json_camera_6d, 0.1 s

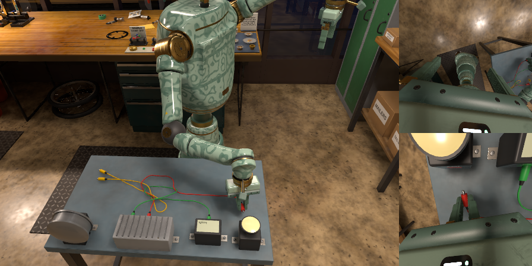R 155 265 1033, 7 84 54, -99 12 -6, 12. L 491 -361 1103, 4 76 65, -56 55 -62, 110. Base. Camera 937, -4 -76 -65
{"right": {"position": [0.155, 0.265, 1.033], "rotation": [0.115, 0.529, -0.841, -0.991, 0.123, -0.058], "gripper": 0.012}, "left": {"position": [0.491, -0.361, 1.103], "rotation": [0.826, 0.338, -0.451, -0.562, 0.552, -0.616], "gripper": 0.110}, "base": [0.000, 0.000, 0.000]}

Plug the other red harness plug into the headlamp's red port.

{"right": {"position": [0.173, 0.280, 1.025], "rotation": [-0.032, 0.536, -0.844, -0.998, 0.032, 0.058], "gripper": 0.000}, "left": {"position": [0.491, -0.361, 1.103], "rotation": [0.826, 0.339, -0.451, -0.562, 0.551, -0.617], "gripper": 0.110}, "base": [0.000, 0.000, 0.000]}
